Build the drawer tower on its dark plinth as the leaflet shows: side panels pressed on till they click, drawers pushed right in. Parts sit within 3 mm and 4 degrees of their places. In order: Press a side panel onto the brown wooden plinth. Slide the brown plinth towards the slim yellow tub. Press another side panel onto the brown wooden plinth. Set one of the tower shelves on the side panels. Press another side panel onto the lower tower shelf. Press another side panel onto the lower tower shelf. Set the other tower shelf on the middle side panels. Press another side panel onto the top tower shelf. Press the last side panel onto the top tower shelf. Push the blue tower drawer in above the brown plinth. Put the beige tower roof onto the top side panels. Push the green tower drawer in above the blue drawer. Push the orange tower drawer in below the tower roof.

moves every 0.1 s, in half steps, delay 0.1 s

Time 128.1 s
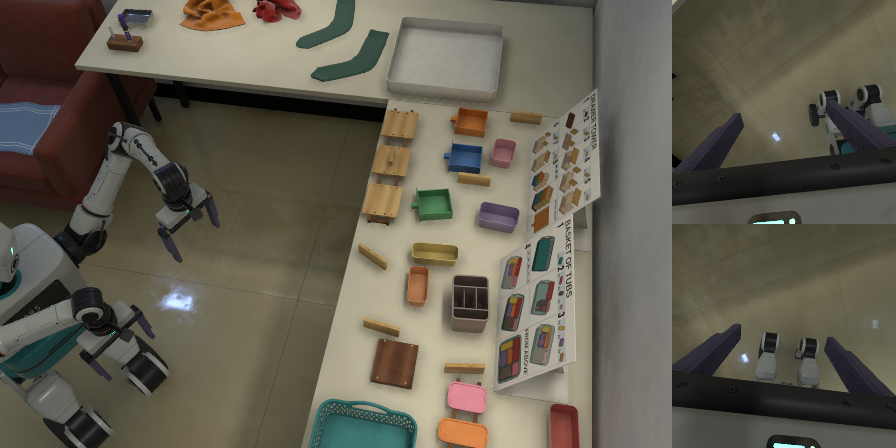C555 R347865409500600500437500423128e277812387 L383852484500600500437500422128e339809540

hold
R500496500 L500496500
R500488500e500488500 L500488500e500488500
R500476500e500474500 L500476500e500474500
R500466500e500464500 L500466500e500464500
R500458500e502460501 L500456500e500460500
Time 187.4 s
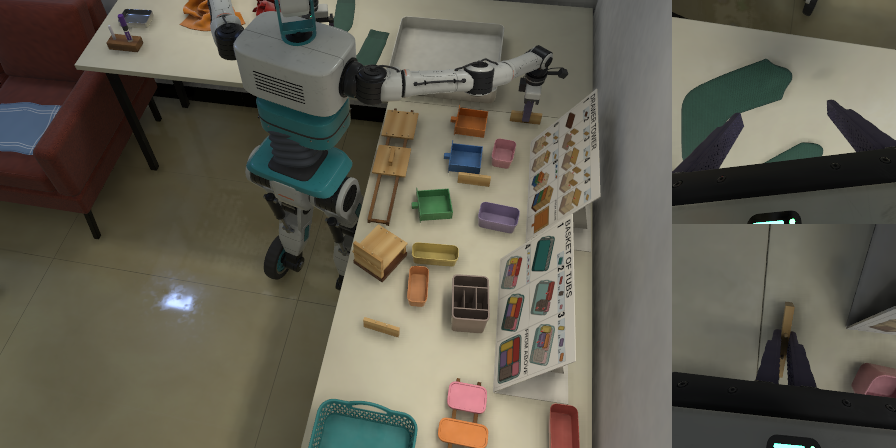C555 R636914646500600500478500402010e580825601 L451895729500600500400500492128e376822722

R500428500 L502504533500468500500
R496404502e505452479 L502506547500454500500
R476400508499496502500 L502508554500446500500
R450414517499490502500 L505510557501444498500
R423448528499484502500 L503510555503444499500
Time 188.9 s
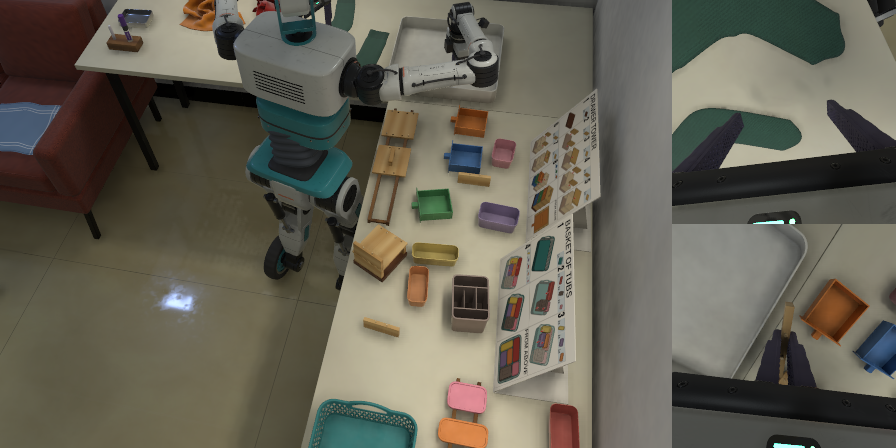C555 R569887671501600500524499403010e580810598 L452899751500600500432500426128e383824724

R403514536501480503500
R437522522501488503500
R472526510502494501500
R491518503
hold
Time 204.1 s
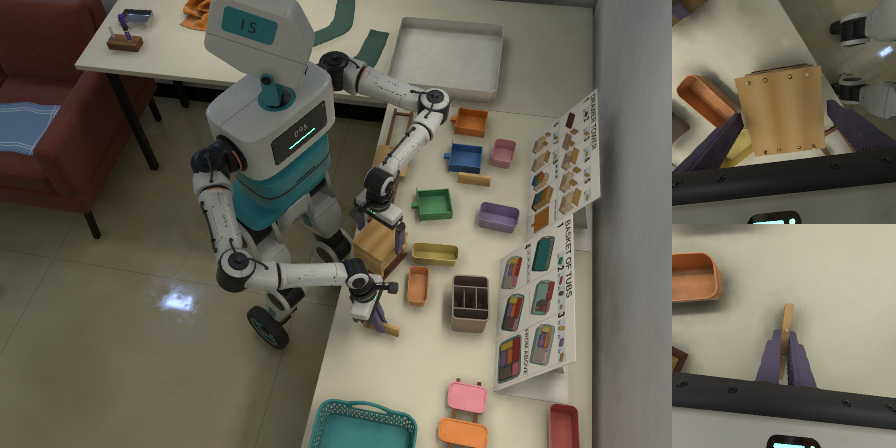C555 R505915449524597491466500406010e418825445 L505892509500600500424500565128e545823572

L500474500
L505448503500500500486
Re500500500 L512420511500504500500e507454512
L533422530500514500460e517454538
L563456557500526500460
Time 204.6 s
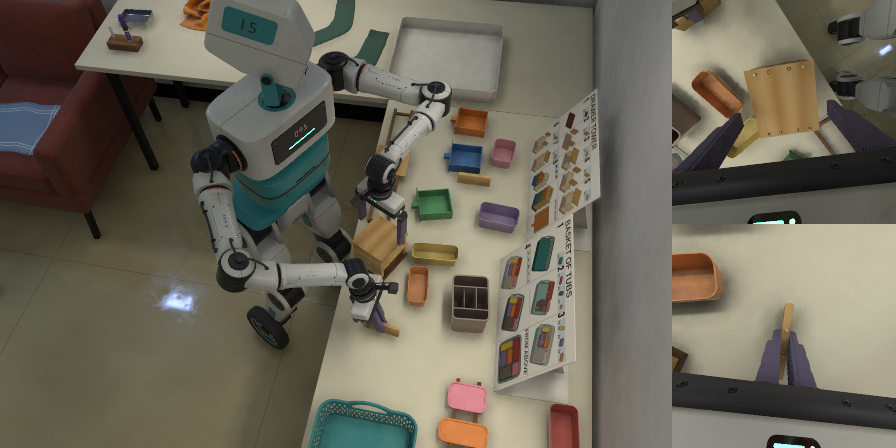C555 R504915449524597491466500406010e418825445 L509877512501600500427501569117e547815576

L585490574502532501460
L590508581502536501460
L590518581500536500460
L589522579501534498460e511510604
L589524579503534499460e503506599
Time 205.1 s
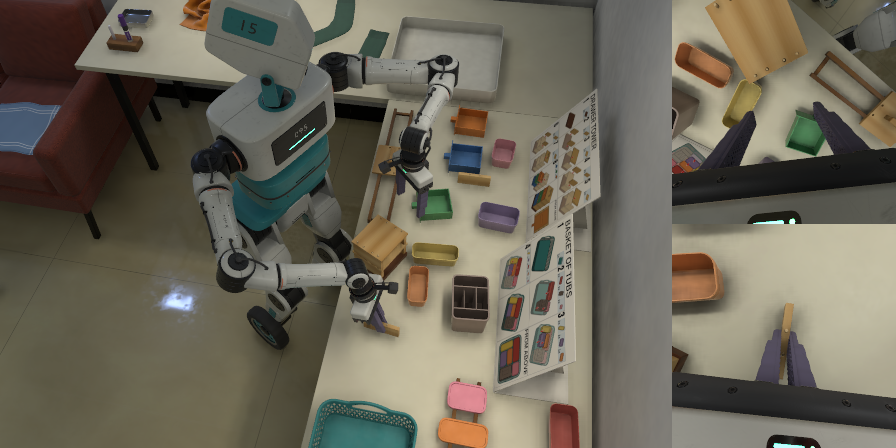C555 R504915449524597491466500406010e418825445 L533878533500600499453501588069e554818605

L587526578503536499460e495508596
L590526578500536500476e488512589
L590524578500536500500e484506584
L589524579501536498500
L587524578501536498500
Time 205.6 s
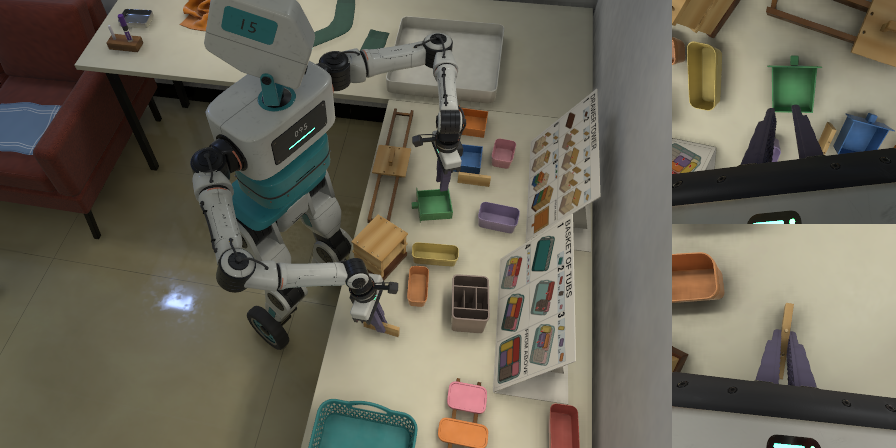C555 R505915449524597491466500406010e418825445 L558886555500600500486500599024e551820630

L590524578501536498500
L590524578501536498500
L583532573498534499500
L572544565498530499500
L552550548501522498500
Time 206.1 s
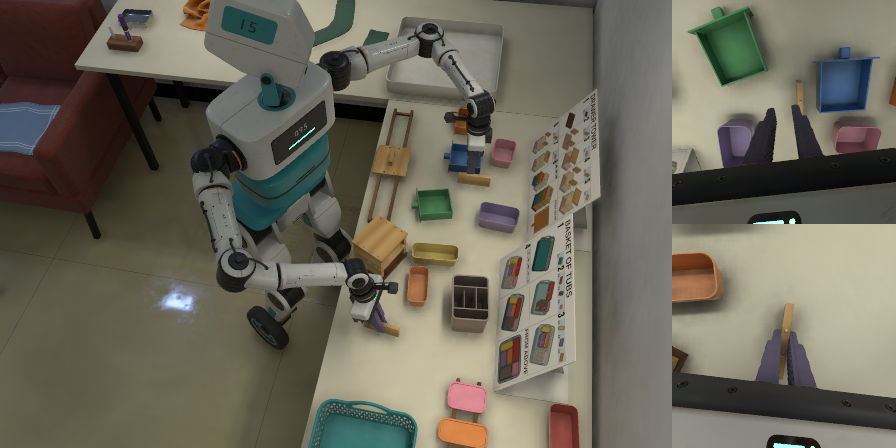C555 R504915449524597491466500406010e418825445 L581895576499600500518501598024e546822642

L526546522
L507530504
L500512500
hold
hold
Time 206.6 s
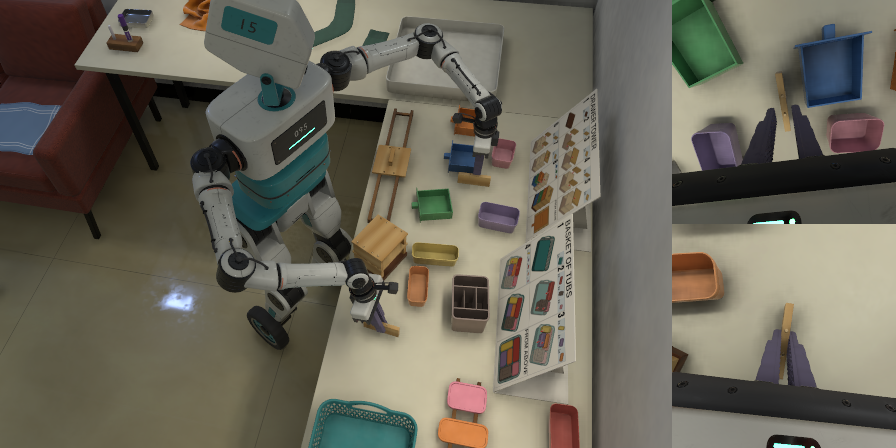C555 R504915449524597491466500406010e418825445 L585902579500600500523500597024e546823642

L496512499
L493528500
L494548501
L497558501498500499500e502510494
L497550501e501502498
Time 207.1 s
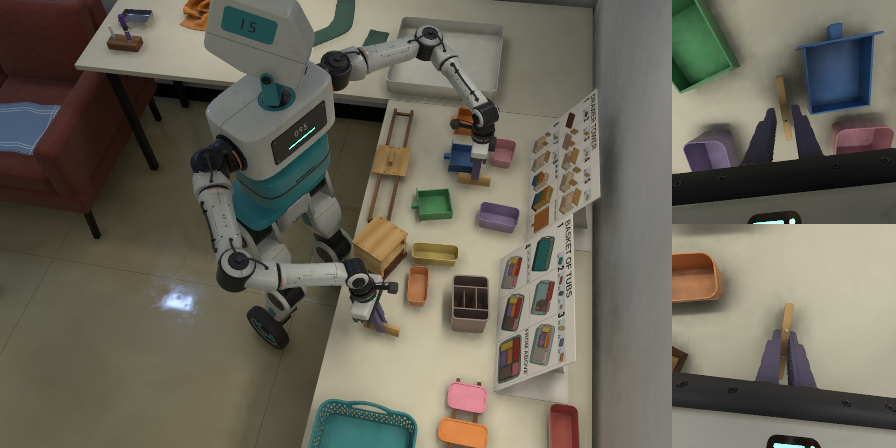C555 R505915449524597491466500406010e418824445 L584911579500600500523500597024e546825641

L499532502e501502498
L500514500e500504500
Le500500500
hold
L500498500500500500476
hold
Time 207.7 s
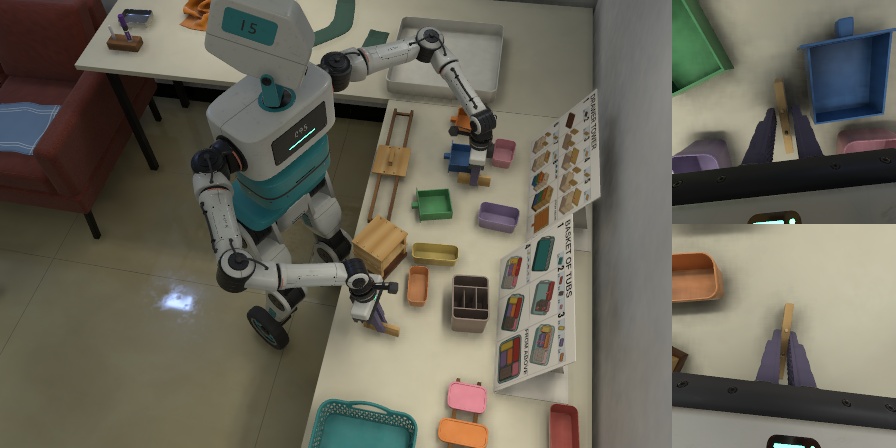C555 R505915449524597491466500406010e418825445 L584916579500600500523500597024e546826641

hold
hold
hold
hold
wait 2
L500482500
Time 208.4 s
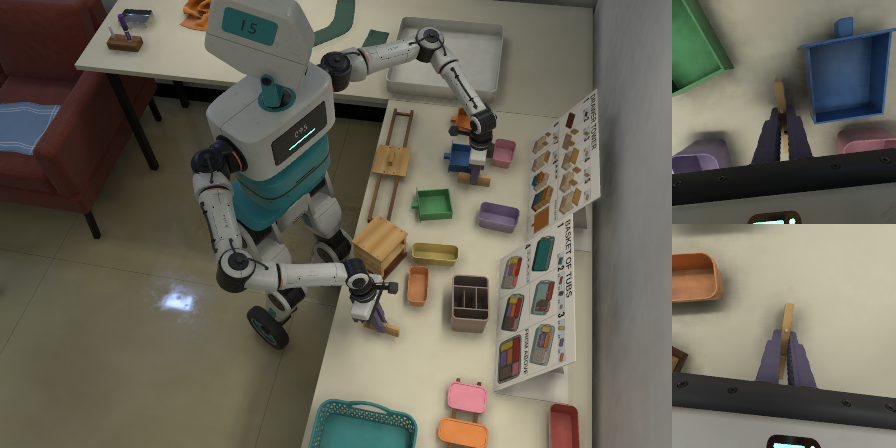C555 R505915449524597491466500406010e418825445 L584915579500600500523500597010e546826641

L500458500
L499426497
L493402493
L469404471502506501500
L442422451502512501500
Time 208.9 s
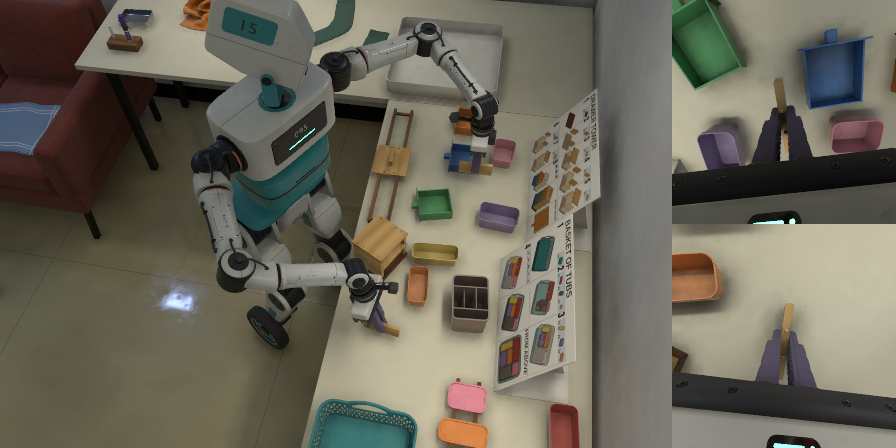C555 R505915449524597491466500406010e418825445 L581895576501600499524500597010e546821643

L422448433502516501500
L410468422501518503500
L408474418499518502500
L407476420499518502500e523490438
L407476420499518502500e522486428
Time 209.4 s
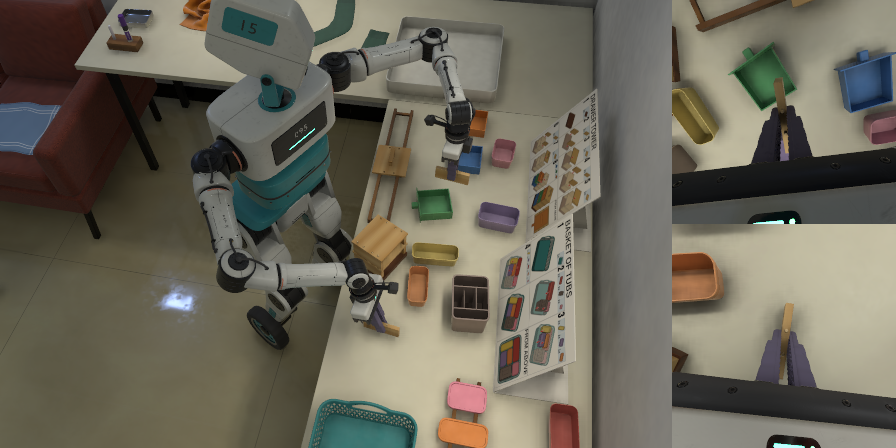C555 R505915449524597491466500406010e418825445 L557884556501600500540500592010e551820631

L408476418500518500500
L407476420500518500500
L409474421499518502500
L409474421499520502500
L409476421499518502500e494484392
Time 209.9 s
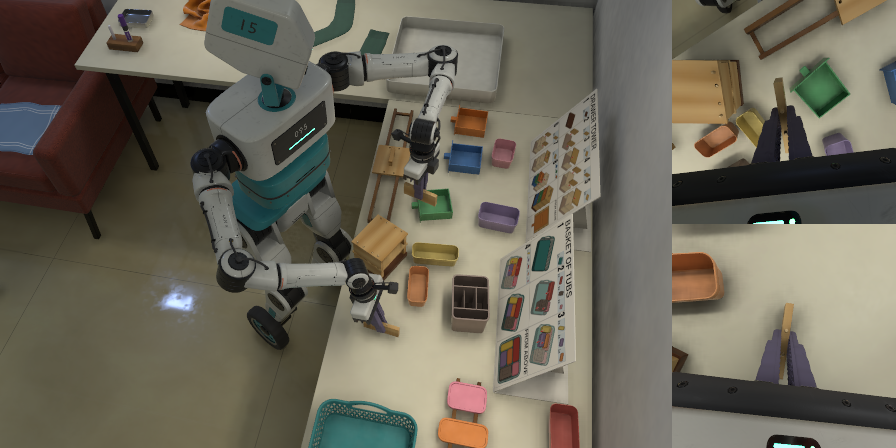C555 R505915449524597491466500406010e418825445 L531877533501600500556499583010e554817604

L410484422499518502500e485482393
L422494430499516502500
L450514456499510502500
L481528482
L497522498
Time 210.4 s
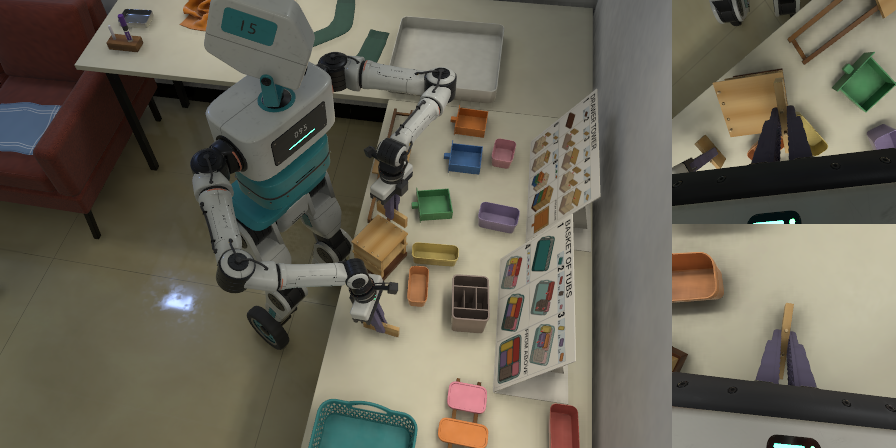C555 R504915449524597491466500406010e418825445 L514878519500600500565500576010e551816584

L500508500
hold
hold
L502508501
L503514502
L502516501
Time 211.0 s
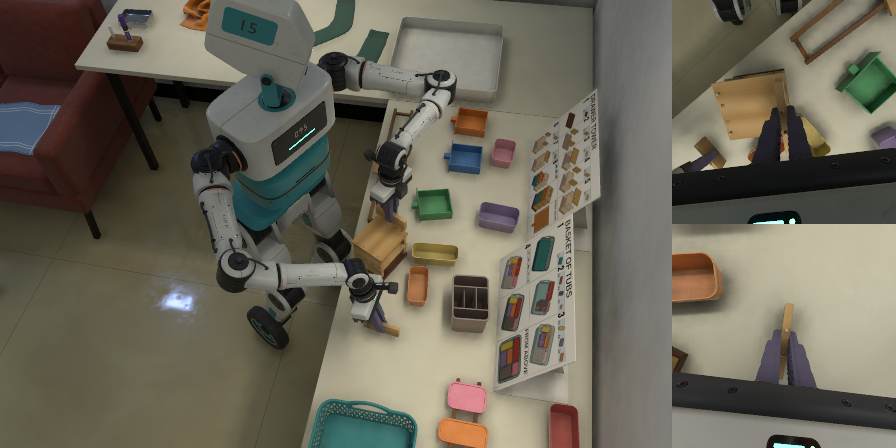C555 R504915449524597491466500406010e418825445 L514881519500600500565500576010e551818584

L500516500
L500514500
L500510500
hold
hold
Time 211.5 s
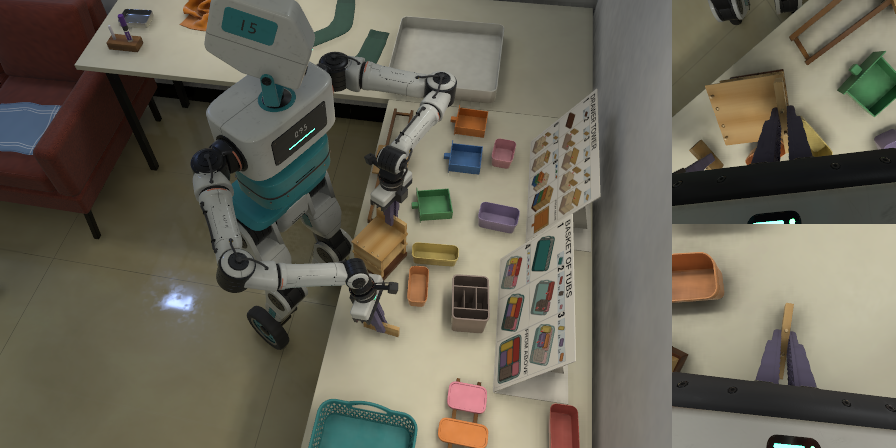C555 R505915449524597491466500406010e418825445 L514884519500600500565500576010e551820585

L500500500
hold
L500502500
L500508500
L500514500
L500516500
L500518500
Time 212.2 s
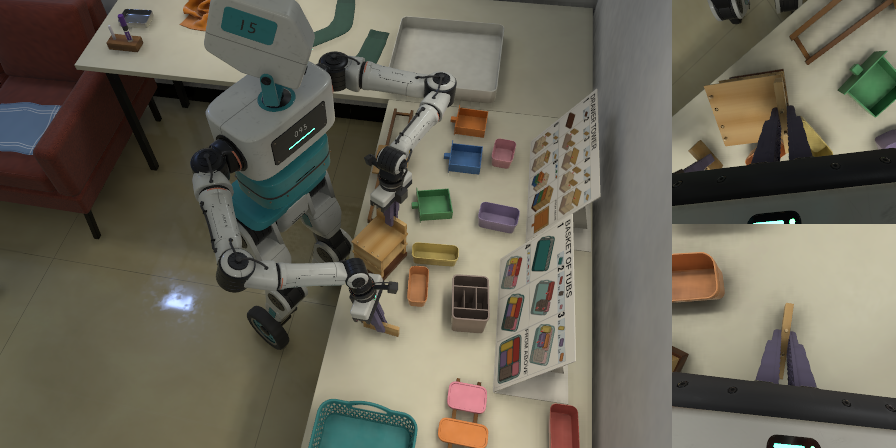C555 R504914449524597491466500406010e418825445 L514885519500600499565500576010e551820585

hold
hold
L502510501
L502504501
L500502500
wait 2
L502502501500500500514
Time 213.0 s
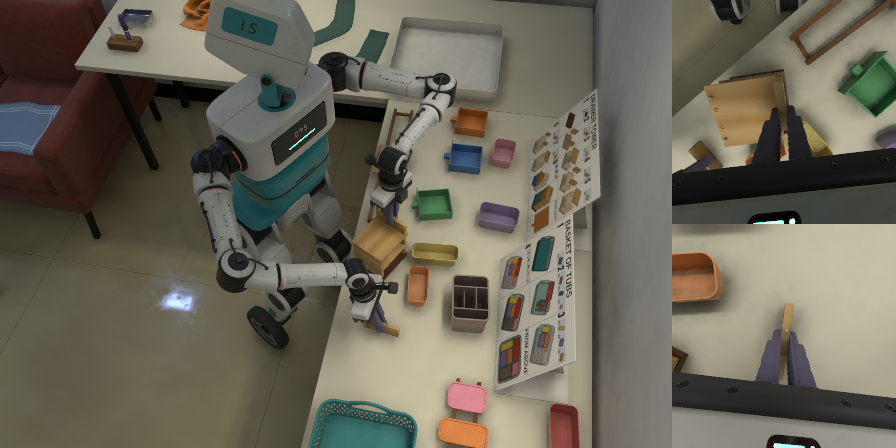C555 R504915449524597491466500406010e418825445 L514885519500600500565500576010e551820585

hold
hold
L500502500
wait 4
R500490500 L500488500
R500474500 L500470500
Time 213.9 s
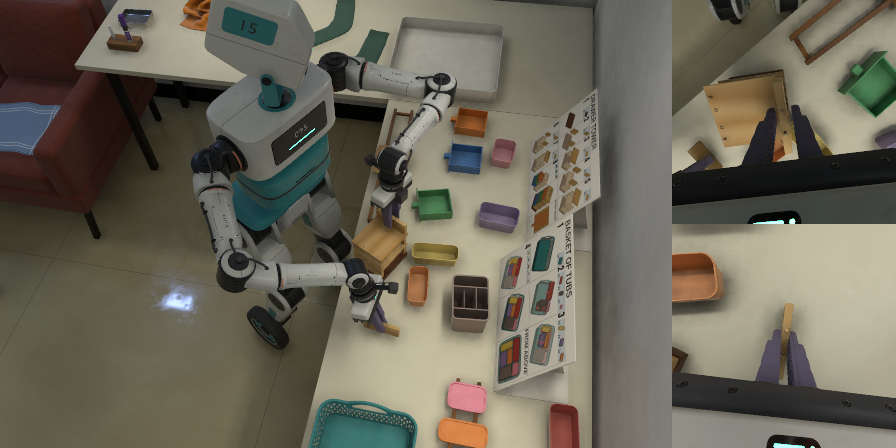C555 R504915449524597491466500406010e418825445 L514885519500600500565500576024e551820585

R500446500 L505446496498492499500
R500414500 L513422487498478499503
R499390497e488444497 L522428479497462498505e496456492
R499382497e488438499 L530462470495448497500
R500382500 L535490466492440497507
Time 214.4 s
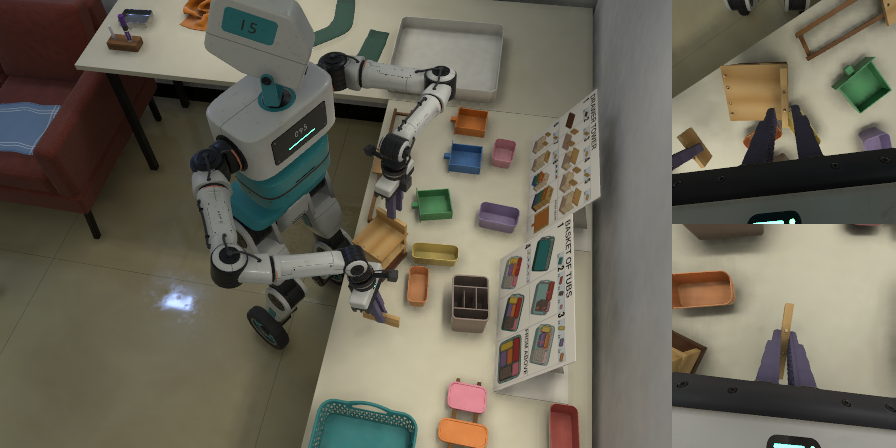C555 R504893449525596491466500406010e415812444 L518869515502600497547501588024e550811583

R500386500 L536498464489436498500
R501404498 L536498464488436499503
R501436498 L536498464488438499500
R500466500 L536502464490438500500e497494493
L538506465489438502500
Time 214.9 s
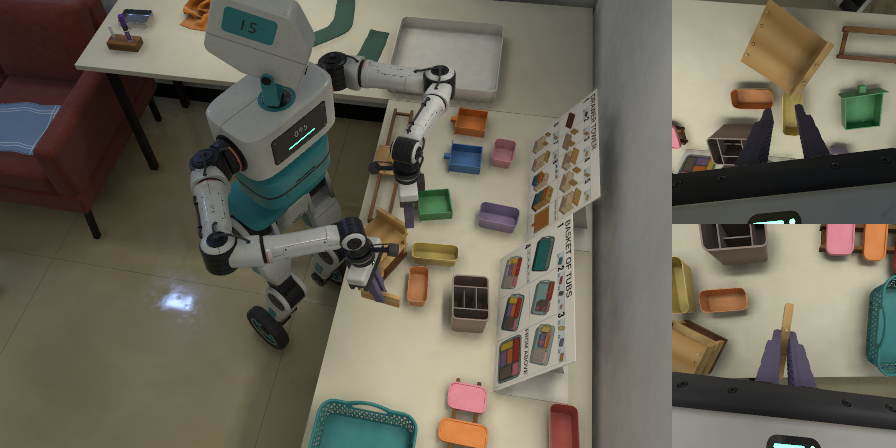C555 R504868449524597491466500406010e414803445 L528868505506599491487510599034e549811581

R501498498 L538512465487438501500
L535520466486438503500
L535524466487438505503
L535526466487440505500
L535526466485440504500
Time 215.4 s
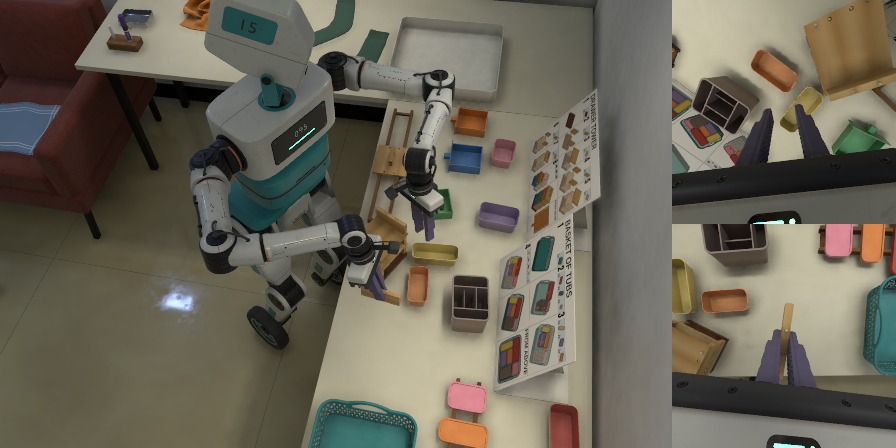C555 R505867448524597491466500406010e414803445 L538873496510598484433518572034e549815579

L535524466484440506500
L535524466486440507500e495512489
L535526466486440507500
L535524466483442508500
L535524466482442509500
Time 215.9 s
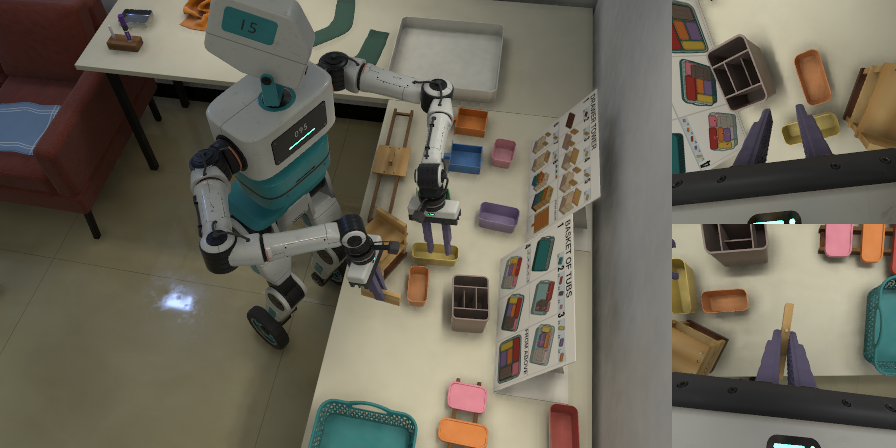C555 R505867448524597491466500406010e414803445 L548880486515596478404519520037e547820575

L535524466483442510500
L535524466483442510500
L532526466481444511500
L533530469481446511500e492520487
L527530475484456509500e492516487
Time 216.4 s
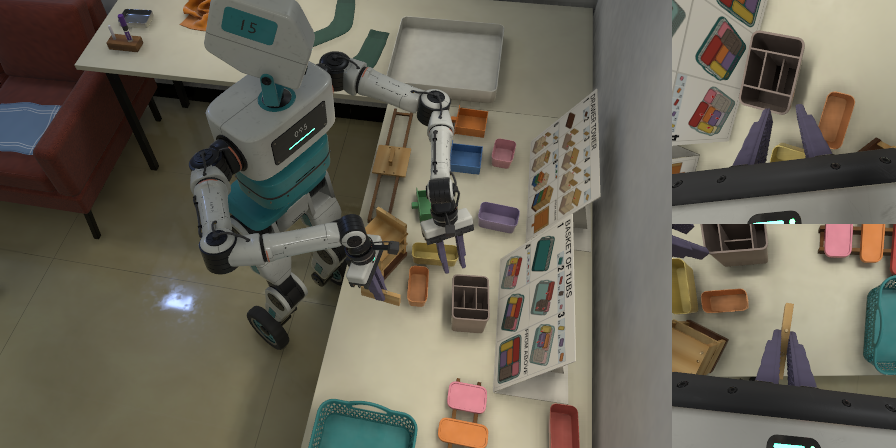C555 R505867448524597491466500406010e414803445 L557888477519594471407507463037e545826571

L520526482490470508500e493514493
L511520491495484504500
L505506496497494501500
hold
hold
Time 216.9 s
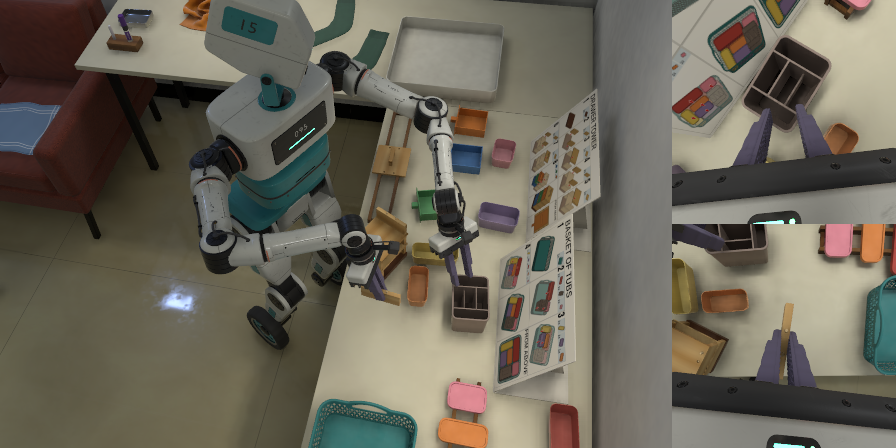C555 R505867448524597491466500406010e414803445 L561892473520593469416500445037e543828569

hold
B499500503
B497500511
B494500522
R502500504 L501500503 B491500533
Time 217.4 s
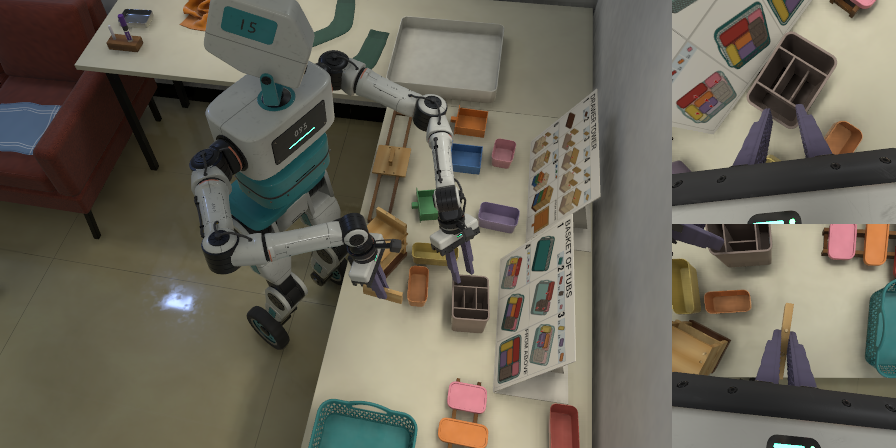C555 R508867452525597492469500405010e417803445 L563892479521593470418500442037e542828574

B488499543
B486499552
R500498500 L499500502 B484499560
B482499566
R501498503 L501500503 B481499571
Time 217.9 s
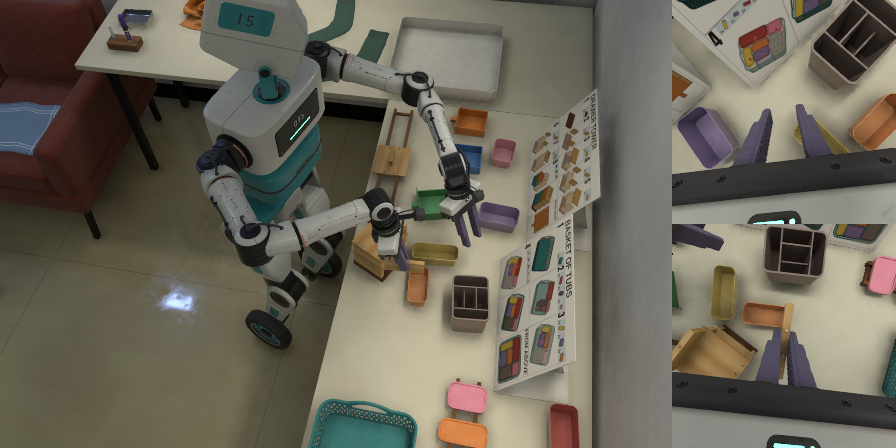C555 R525867477525597497490500401010e438803451 L573893515527593475432500426037e533828604

B480499574
B480499576
B480498575
B480498573
B481499569
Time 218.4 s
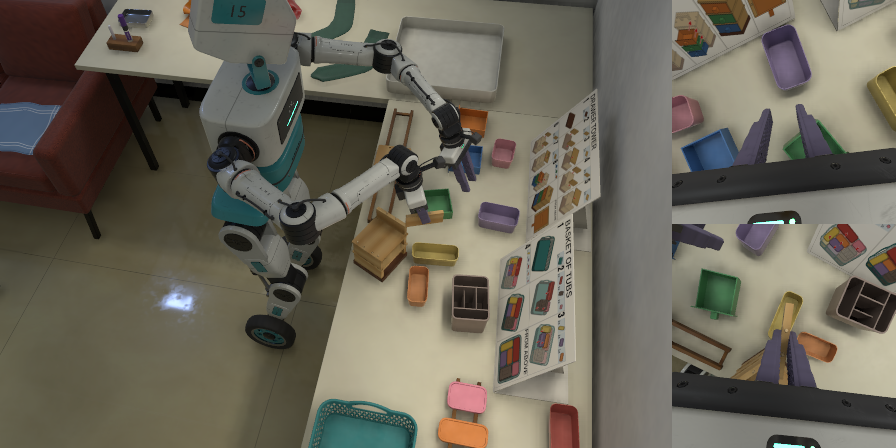C555 R538867516525597504519500402010e463803466 L574893566533593483456500410037e510828639

B483499564
B485499556
L501500498 B488499548
B490500538
R501500498 L501500498 B493500528
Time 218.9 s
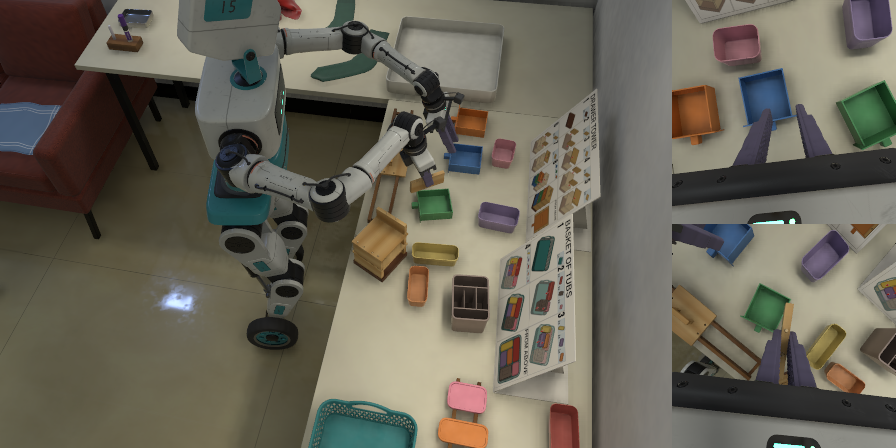C555 R541867544524597510538500408010e477803480 L566892601536593491475500403037e488828660

L501500498 B496500517
R501500496 L501500496
hold
hold
hold
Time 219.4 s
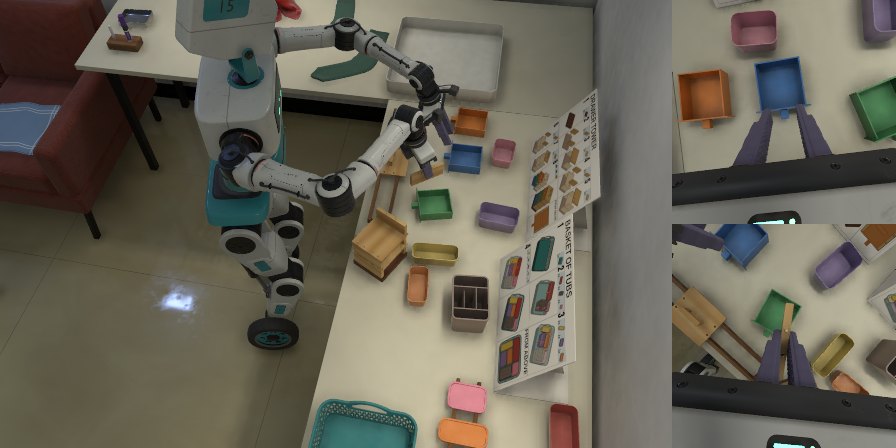C555 R541867548524597511541500409010e479803482 L564892605536593492478500402037e485828662

R498500499 L500502500
R489500488500508500500 L500514500
R477498473501518503500 L499530502
R458496452499530504500 L497556505
R438496431499544504500 L497578505498498499500
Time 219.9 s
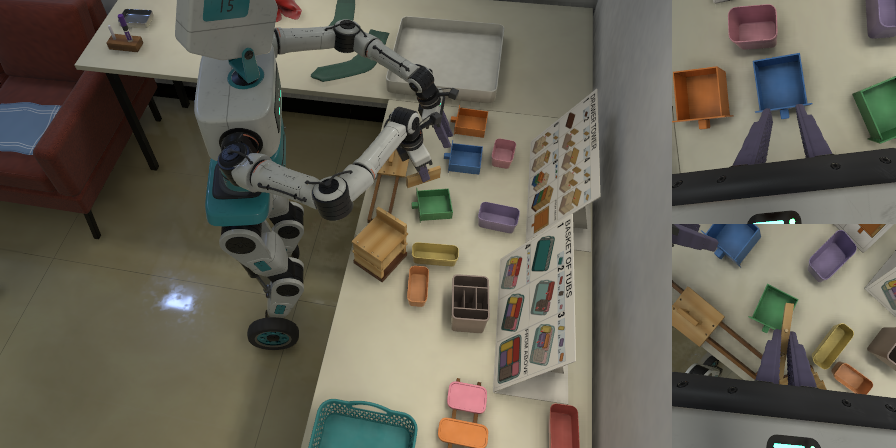C555 R536867542524597507528500404010e475803477 L564899606536593492478500402037e484832661

R428496417499552504500 L497582505
R422496411498556506500 L497572501
R421496410499558504500 L500552500
R422500411498558503500 L500534500501500498463
R423514414497556501500 L500516500
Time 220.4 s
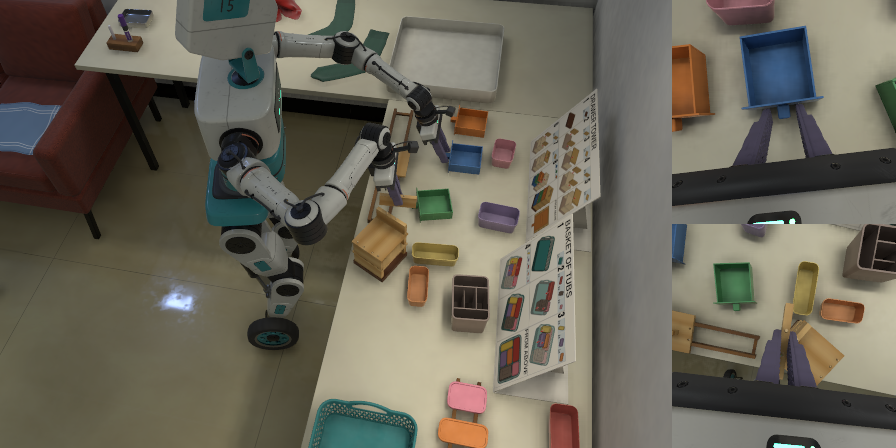C555 R515866518522597495476500403010e458804459 L564917606537593492479500402037e482841659

R425532418497554501500e430520453
R433546423498548499500e433524460 Le504490501
R443550435497540498500
R458542455497530498500
R475526473498518499500
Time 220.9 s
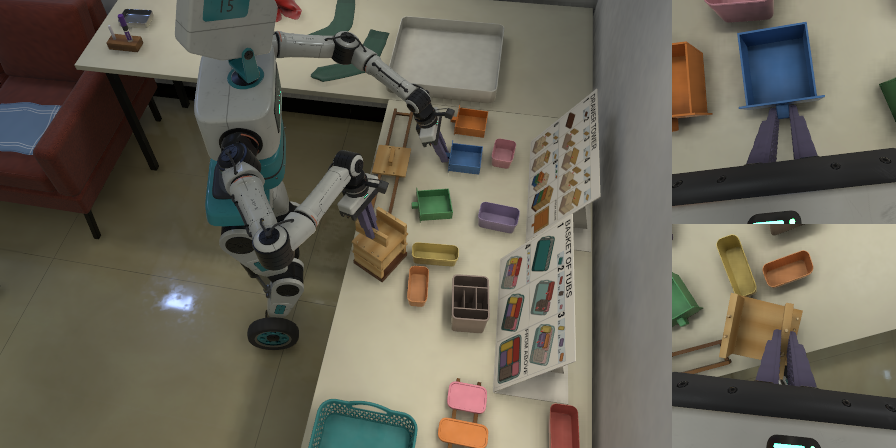C555 R498877500520597484438500421010e441811449 L564917606537593492479500402017e483840659

R489512488500508500500
hold
hold
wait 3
R501498498 L501498498
hold
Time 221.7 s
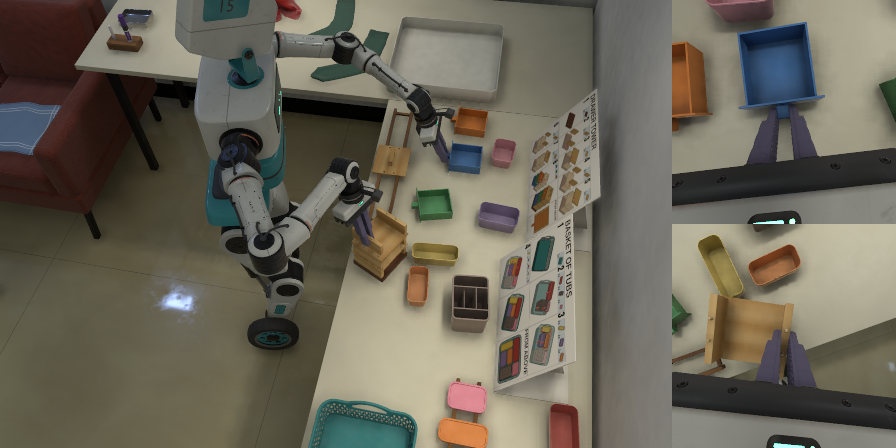C555 R497878498520597483435500424010e439812449 L564917606537593492479500402017e483840659

hold
hold
R500508500
R500518500
R499520502
R497516501
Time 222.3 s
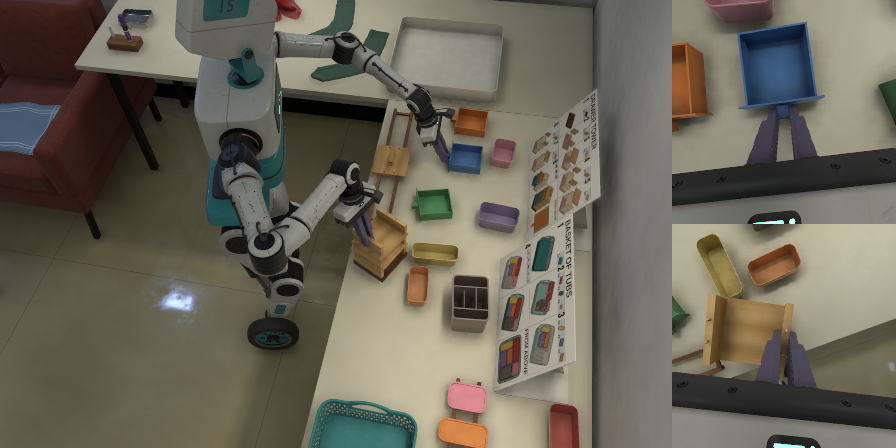C555 R497881498520597483435500424010e439812449 L564917606537593492479500402017e483840659

R498514499
R500512500
hold
hold
hold
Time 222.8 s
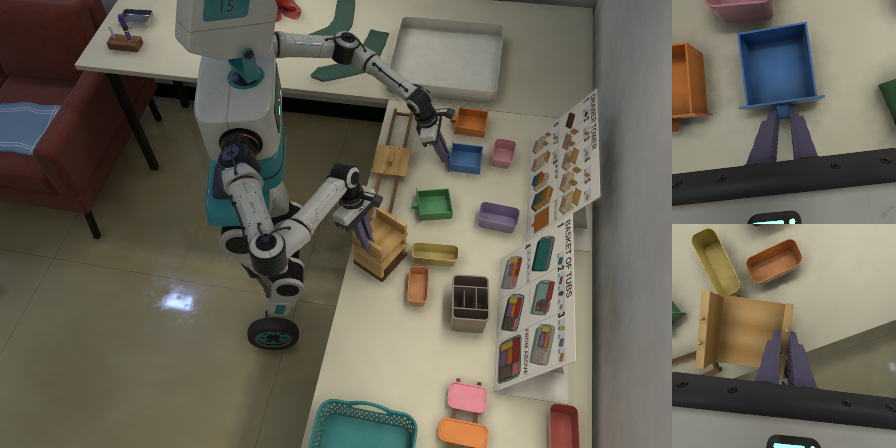C555 R497884498520597483435500424010e439813448 L564917606537593492479500402017e483840659

R500506500
R500514500
R500514500
R498518499
hold
R500514500
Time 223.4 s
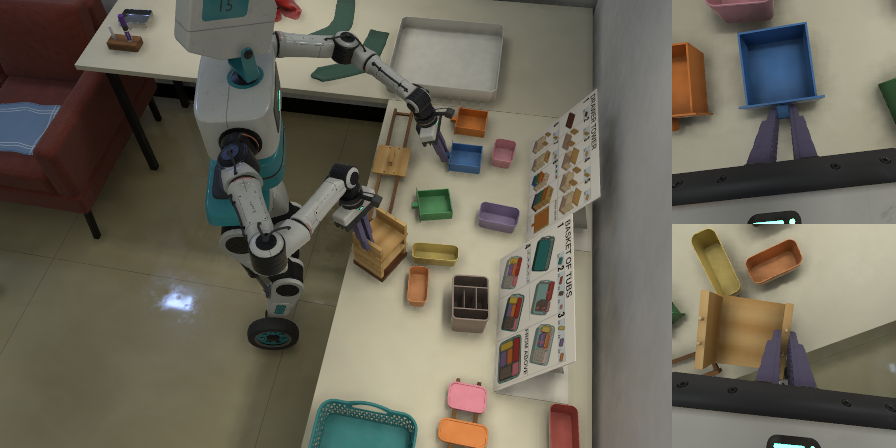C555 R497884498520597483435500424010e439813448 L564917606537593492479500402017e483840659

R500508500
R500502500
R500500500
hold
hold
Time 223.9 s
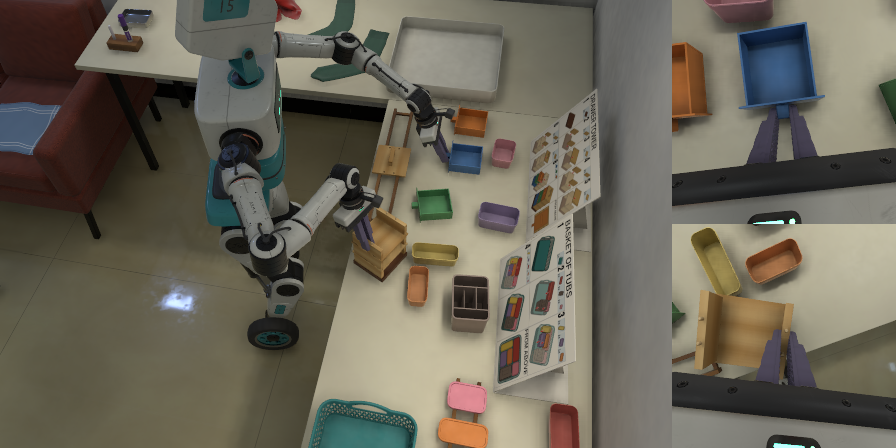C555 R497884498520597483435500424010e439813449 L564917606537593492479500402017e483840659

hold
R500500500500500500514
hold
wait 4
R500498500 L500498500
R500484500 L500482500
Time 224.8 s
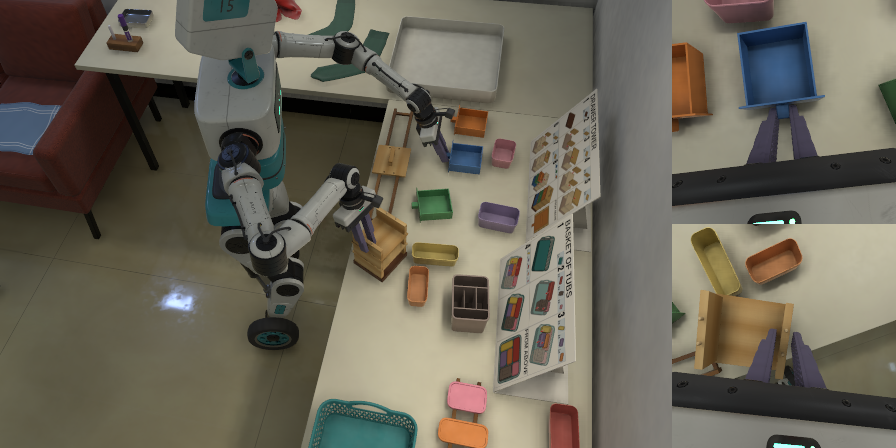C555 R497884498520597483435500424024e439813449 L564917606537593492479500402017e483840659

R499462502500502500503 L500458500
R502432508500504500500 L500424500
R506414523502506501511 L497398505501502503500
R513436562506518502500e561454532 L482394524504510505500
R519470600509528501500e592450553 L460410548509518508500
